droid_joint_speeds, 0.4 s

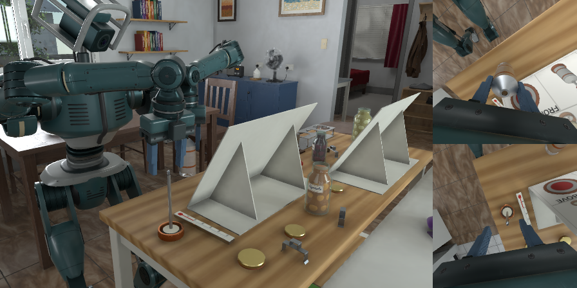R joints 108 2 -99 53 -65 99 -131, 526 -5 185, -13 0 -99, -3 100 0, 60. L joints 129 49 -116 127 -67 79 30, 345 177 147, 0 -1 -100, 64 77 -1, 50. Torso joints 345. Base. Camera 1125 -356 457, -73 61 -31, 64 77 1

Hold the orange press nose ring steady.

[-0.25, 0.03, 0.05, -0.58, 0.37, 0.18, 0.77, 0.26, 0.20, -0.45, 0.00, -0.48, 0.39, 0.03, 1.14, 0.61, -0.003, 0.000, 0.000, 0.000]
